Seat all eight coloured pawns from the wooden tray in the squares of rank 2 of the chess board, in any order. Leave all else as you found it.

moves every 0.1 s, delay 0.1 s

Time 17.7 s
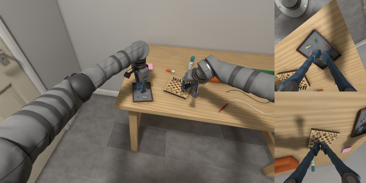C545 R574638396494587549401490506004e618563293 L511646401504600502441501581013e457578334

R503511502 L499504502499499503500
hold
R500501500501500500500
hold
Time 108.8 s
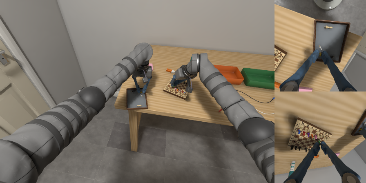C545 R560642407481587545403489480004e592591297 L512648397500600500400500504012e465589328

R499511500 L498510500
R499511500 L499511500
R500508500 L500510500
R500506500 L500508500
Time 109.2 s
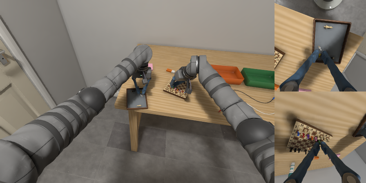C545 R560645407481588544403489480004e591592297 L511650397499600500400499503012e465589328

R500504500 L499507500
L500506500
L500505500
hold
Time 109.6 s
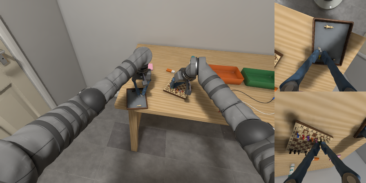C545 R560646407481587545403489480004e591593297 L511653397500600500400500503012e465590328

hold
hold
R499503500
R499505500
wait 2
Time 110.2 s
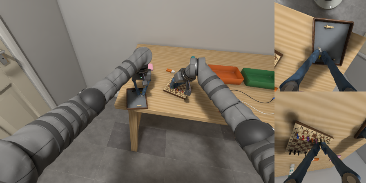C545 R560647407481587545403489480004e590593297 L511653397500600500400500503012e465590328

R500502500
hold
hold
R500502500500500500504 L500504500500500500496
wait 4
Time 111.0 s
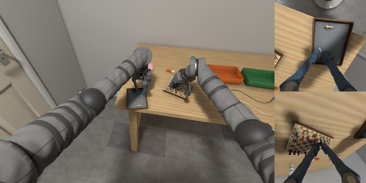C546 R553653407481587545403489479010e585599296 L505658397500600500400500502008e459596326

hold
L500495499
R500500501 L500480499
R500497501 L501471498501502497500
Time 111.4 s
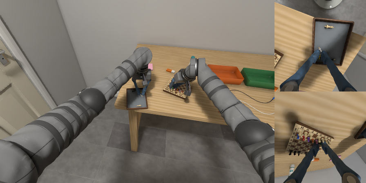C545 R560648407481587545403489480010e590594297 L511652397500600501400500503006e465590328

R500493503 L503473497505506492500
R499487504 L506484492508509487500
R499482506 L510491486511511485500
R498480504499498502500 L513493482512512484500
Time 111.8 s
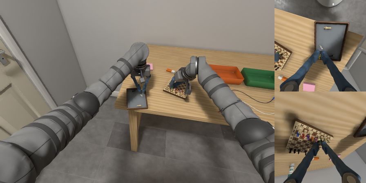C545 R559645408481587545403489480010e590592297 L512644396509599506401509510006e459594327

R495481498497496507500 L515494479513513485500
R490482490496494512500 L515496479513512485500
R485483482495493515500 L515497479513512486500
R481484476495492516500 L512497483516521489500
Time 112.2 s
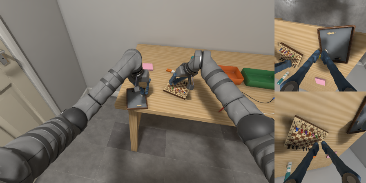C545 R557639407472587541405480476010e591589299 L517642389528594519406523526006e447607319

R478485473494491516500 L508497490522537497500
R477486472494491516500 L507498492525542500500
R476488471494491516500 L509499489524533498500e479518479
R476490471494492516500 L513498484520521492500
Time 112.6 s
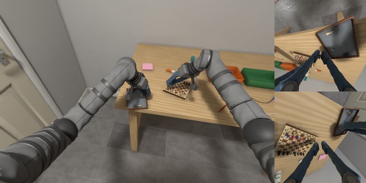C545 R550634398453582532413462469010e595591296 L520641385542587527425517564006e438613313

R475490471494492516500 L515498481518513488500
R474492471494491516500e499513493 L517497481518510487500
R474494471494491516500e497514493 L517497481518509487500
R476498473494491516500 L517497484518508488500
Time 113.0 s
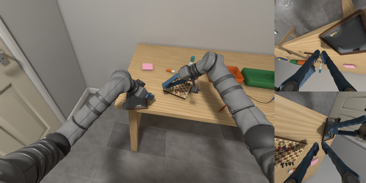C545 R542630388436574522425445464010e597595293 L525641379557573536438510578006e432621303

R479502478494492516500 L516497489518508488500
R485503485495493513500 L512498494516506490500
R491502492 L507498497
hold
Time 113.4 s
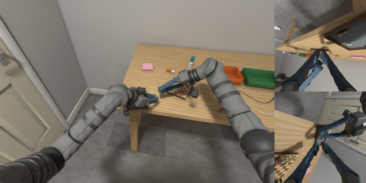C545 R535631381423563511438431462010e595599291 L530640375569558544446501584006e428628293

R500500499499499501500
R500500500
hold
R500500500
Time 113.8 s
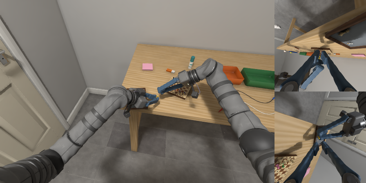C545 R534631381422561510440430462010e594598292 L531639375570556544447500585006e428629291

R499502499
R495508496497500504500
R490514493495500507500
R489515492495499507500
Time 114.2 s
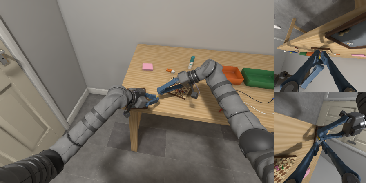C545 R534632380420560509442428463010e594599292 L531639375570556544447500584006e428629291

R491511494
R495506497
hold
hold
